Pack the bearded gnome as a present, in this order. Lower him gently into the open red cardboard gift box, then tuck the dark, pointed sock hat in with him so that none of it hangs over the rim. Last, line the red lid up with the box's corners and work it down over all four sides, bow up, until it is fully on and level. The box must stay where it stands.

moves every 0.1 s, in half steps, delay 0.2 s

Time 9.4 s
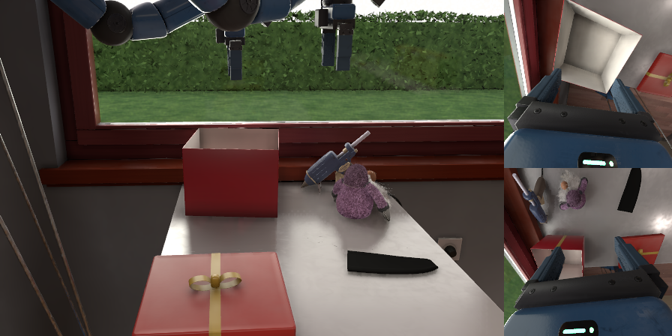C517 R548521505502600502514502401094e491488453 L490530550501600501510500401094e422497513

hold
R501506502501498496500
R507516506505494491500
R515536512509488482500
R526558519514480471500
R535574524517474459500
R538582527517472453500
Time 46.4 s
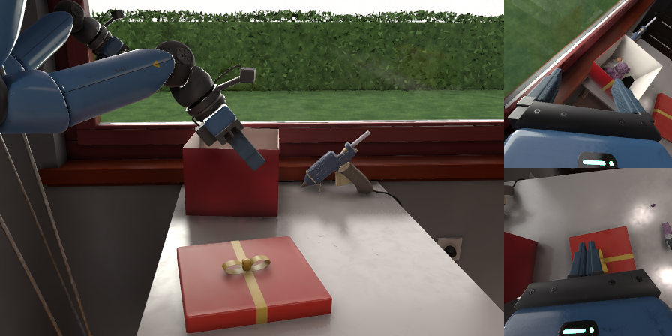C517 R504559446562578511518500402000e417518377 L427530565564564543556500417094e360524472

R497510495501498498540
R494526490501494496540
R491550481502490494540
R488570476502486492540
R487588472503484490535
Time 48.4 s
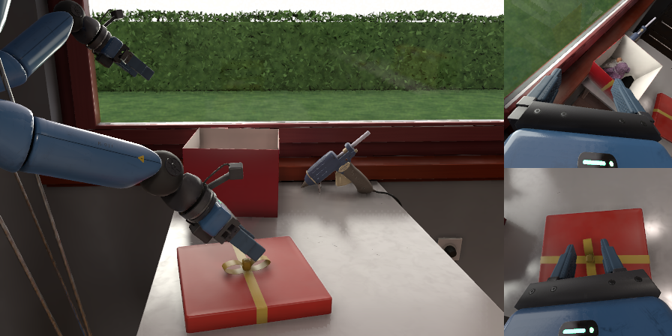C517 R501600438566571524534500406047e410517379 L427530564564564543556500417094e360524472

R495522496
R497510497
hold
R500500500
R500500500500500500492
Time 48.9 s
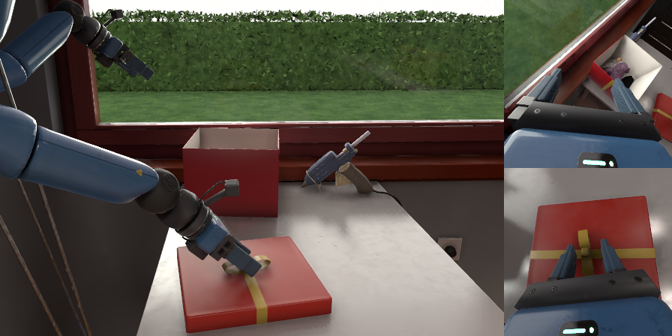C517 R500605437566571524534500406047e411517380 L427530564564564543556500417094e360524472

hold
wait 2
R500500500500500500492
hold
R500500500500500500492
hold
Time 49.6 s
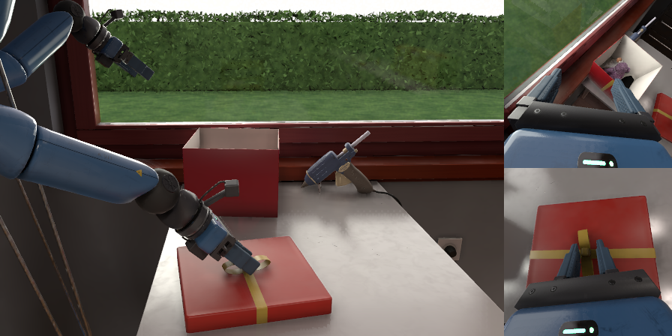C517 R500605436566571524534500406031e411517380 L427530564564564543556500417094e360524472

R500498500500500500492
hold
R500500500500500500493
hold
R500500500500500500493
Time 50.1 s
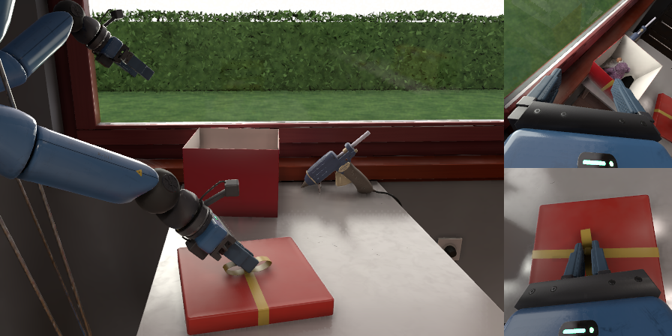C517 R500605436566571524534500406017e411517380 L427530564564564543556500417094e360524472

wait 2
R502484501
R505468504
R511450511
R521436516
R521446516
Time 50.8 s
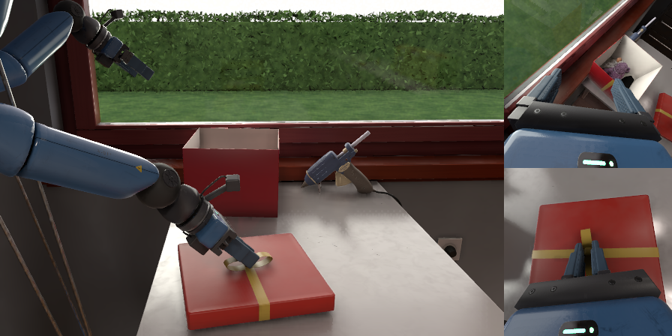C517 R501600437566571524534500406017e409517379 L427530564564564543556500417094e360524472

R517466513
R511484507
R504494501
R500498500
hold
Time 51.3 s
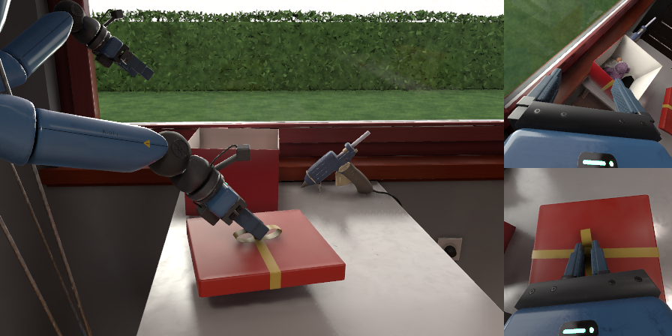C517 R505590440566571524534500406017e409517380 L427530564564564543556500417094e360524472

R500498500
R505488505
R511474513
R520450524500502500500
R530428533
R536414543500502500500
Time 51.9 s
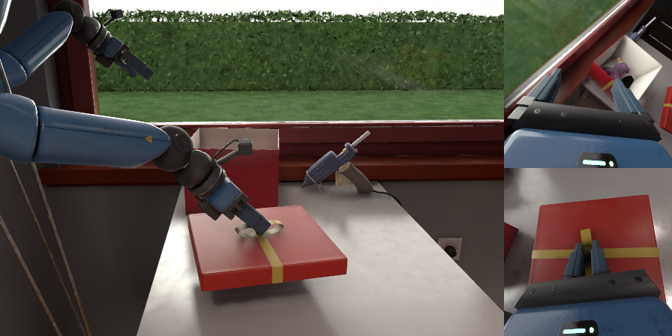C517 R508584443567571524534500406017e411517380 L427530564564564543556500417094e360524472

R537408554500504500500
R530410566500506500500
R522418579500506500500
R510434592500506500500
R497450601500506500500
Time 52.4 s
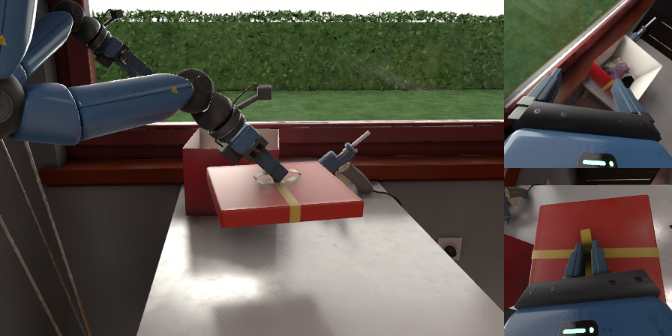C517 R516562457567571521530500405017e424522387 L427530564564564543556500417094e360524472

R484466605500508500500
R474480609500508500500
R468492611502508501500
R464500610502508501500
R462504608500508500500
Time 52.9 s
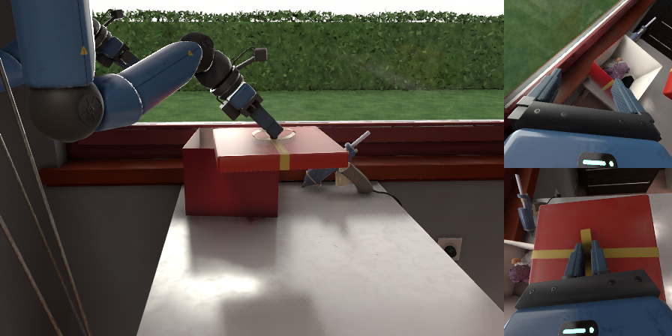C517 R511551490569571516522500402017e440524408 L427530564564564543556500417094e360524472

R462504608500508500500
R462502608500508500500
R462502608499506502500
R462502610501506502500
R462502608502508501500
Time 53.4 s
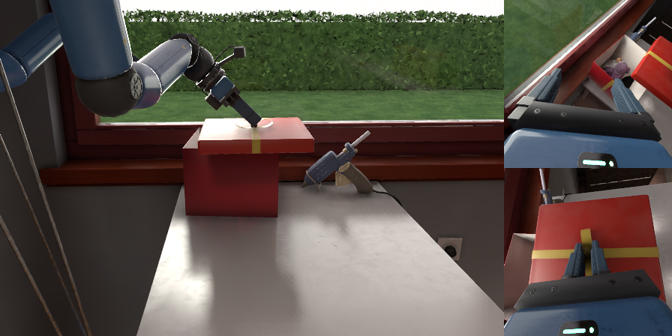C517 R502552517570570510515499401017e444518436 L427530564564564543556500417094e360524472

R464502600500508500500
R469504585499506502500
R481510555
R491518525502500501500
R496514505
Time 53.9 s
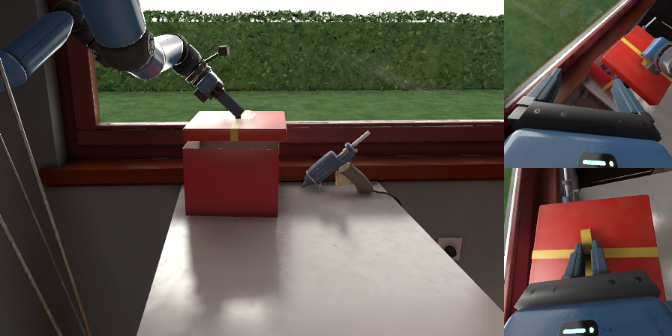C517 R493553544571570505508500400017e443502463 L427530565564564543556500417094e360524472

hold
R501500498
hold
hold
R500502500
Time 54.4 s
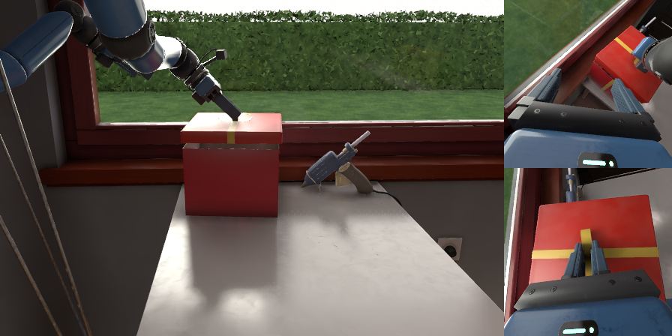C517 R492555546571570506508500400017e443501464 L427530564564564543556500417094e360524472

R498504501501500498500
R496504501503500497500
R494504500503500497500
R496508501
R498510501501502498500
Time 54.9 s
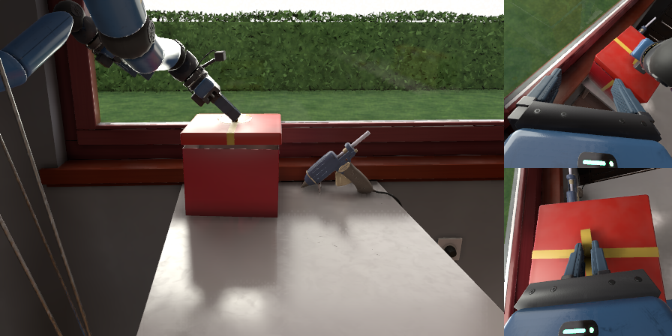C517 R491557546572569507508502400017e443501464 L427530564564564543556500417094e360524472

R499508502
R501508502
R503508503
R506506502499500502500
R504506501497500503500
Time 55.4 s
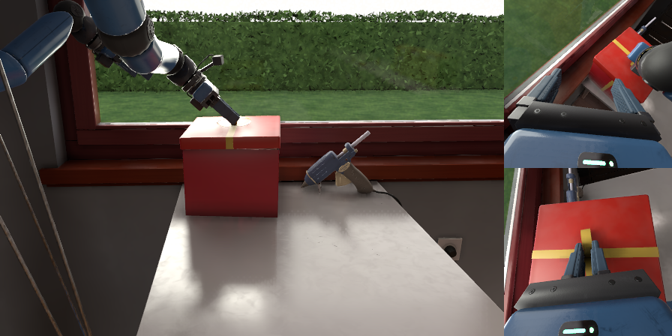C517 R491559547573568506507502400017e443499466 L427530564564564543556500417094e360524472

R502508501497500503500
R501510502497500503500
R502512501
R500510500
R500510500
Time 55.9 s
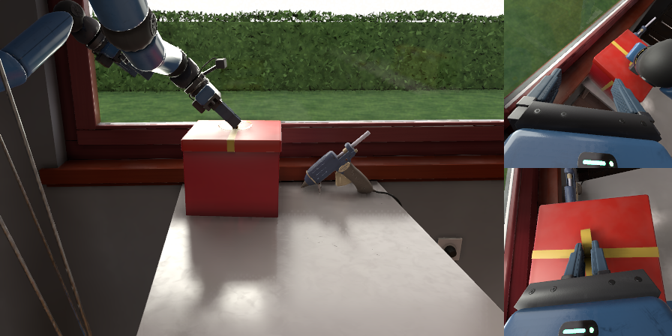C517 R492562547571571505507499400017e444497468 L427530564564564543556500417094e360524472

R500510500
R500510500
R500510500
R500510500
R499510498
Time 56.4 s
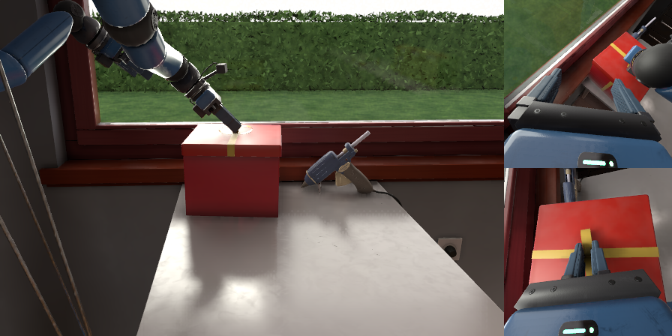C517 R492565547571571505507500400017e444495470 L427530564564564543556500417094e360524472

R499510498
R501514498
R501516498
R501516498
R501520498
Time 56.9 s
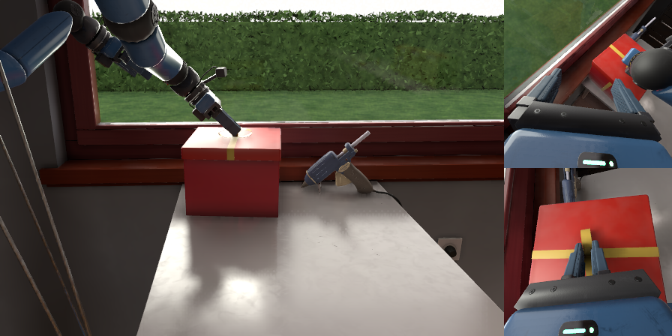C517 R492567547571570505507500400017e444492472 L426530564564564543556500417094e360524472

R501522498
R501522496
R501524496
R501528496
R503502505500500500500
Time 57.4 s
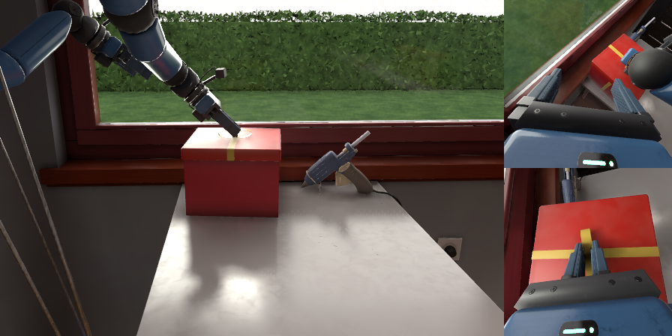C517 R492567547571570505507500400017e444490474 L426529564564564543556500417094e360524472

R503502505
hold
hold
hold
hold
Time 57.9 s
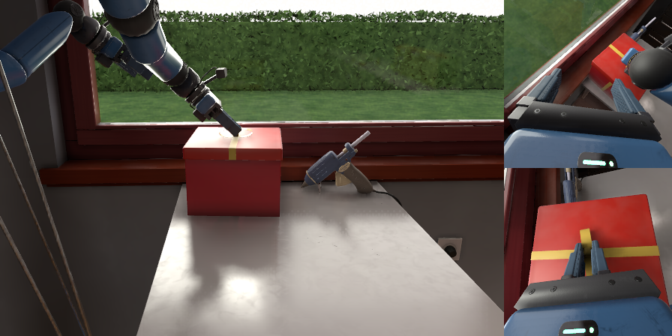C517 R492567548571570505507500400017e444491474 L427530564564564543556500417094e360524472

R498504501 L499502502
R498504501499500502525
hold
hold
hold
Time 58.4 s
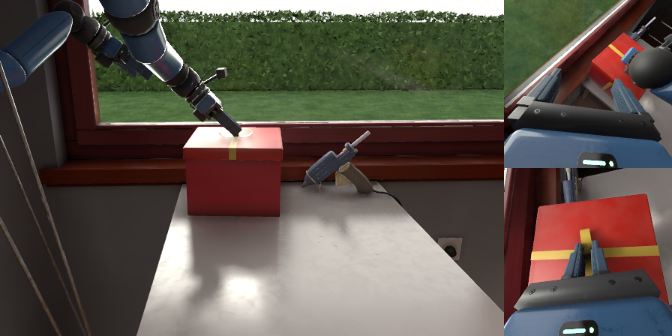C517 R492567548571570505507500400017e444491474 L426530564564564543556500417094e360524472

hold
hold
hold
R501500498
R501500498
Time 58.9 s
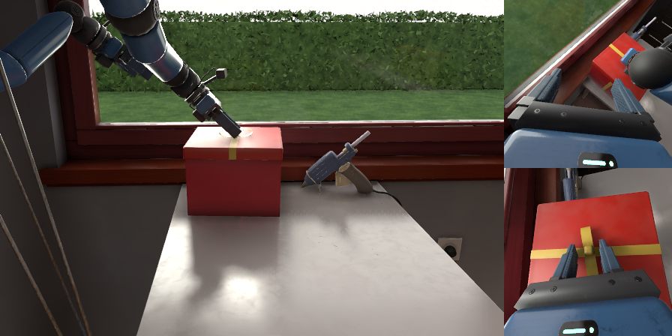C517 R492567549571570505507500400042e444490474 L426530565564564543556500417094e360524472

L500500500
hold
R500498500
R498488499
R496476499
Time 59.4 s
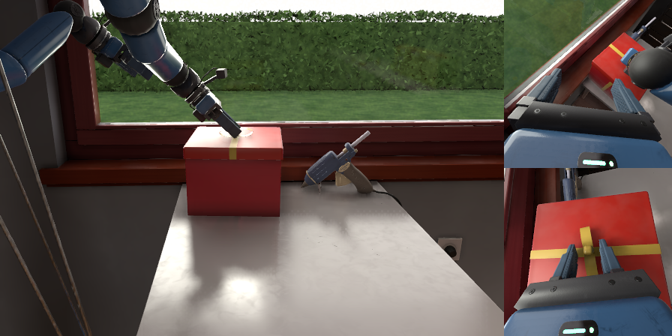C517 R492567548571570505507500400042e444491474 L427530564564564543556500417094e360524472

R493456496
R490442491
R485446471
R481454447
R476462427
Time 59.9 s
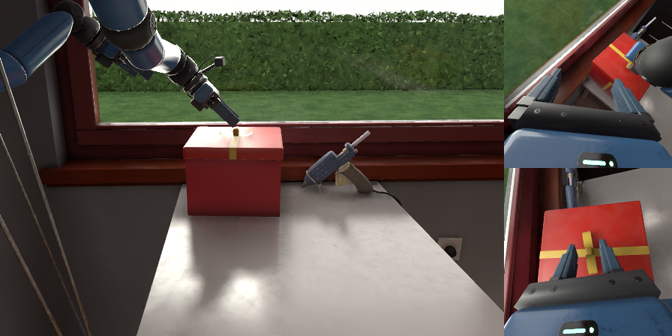C517 R489555545571571505507500400042e442502463 L426530564564564543556500417094e360524472

R475468410
R475472408
R479476418501502498500
R484484438
R490490460
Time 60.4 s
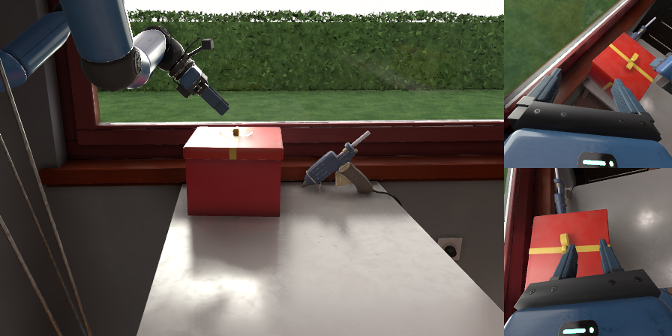C517 R483546523571570506507501400042e439516441 L426530564564564543556500417094e360524472

R495494480
hold
hold
hold
hold
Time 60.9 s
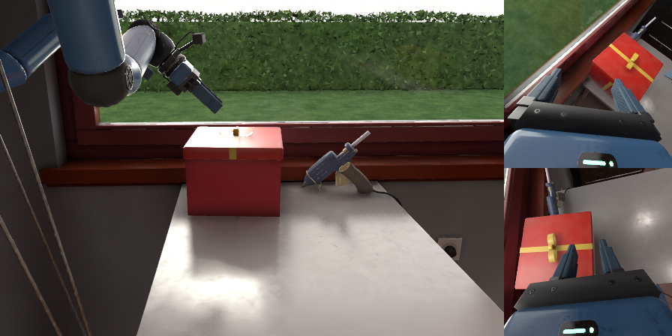C517 R481545517571570505507500400042e438519436 L426530564564564543556500417094e360524472

hold
hold
hold
hold
hold
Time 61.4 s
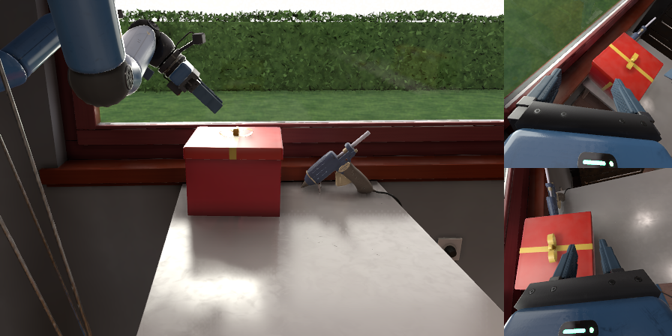C517 R481545517571570505507500400042e438519436 L426530564564564543556500417094e360524472

hold
hold
hold
hold
hold
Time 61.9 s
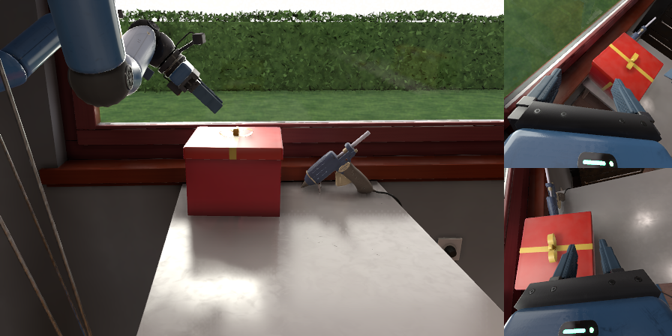C517 R481545517571570505507500400042e438519436 L426530564564564543556500417094e360524472

done
